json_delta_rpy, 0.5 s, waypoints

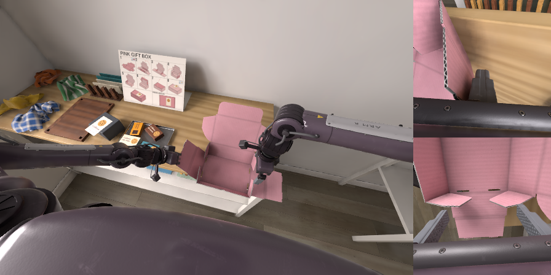R 412 -135 978, 2 0 -100, 100 -1 2, 109. L 429 186 922, 49 -53 -70, 31 85 -43, 0. Base. Head 12 55. Camera 126 16 1551, 56 12 -82, 21 -98 0

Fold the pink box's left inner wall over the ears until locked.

{"right": {"position": {"x": -0.3, "y": -1.8, "z": -28.3}, "rotation": {"roll": -0.1, "pitch": 0.0, "yaw": -2.7}}, "left": {"position": {"x": 0.1, "y": -0.1, "z": -0.2}}, "base": {"forward": 0.0, "left": 0.1, "turn_left": 0.0}}
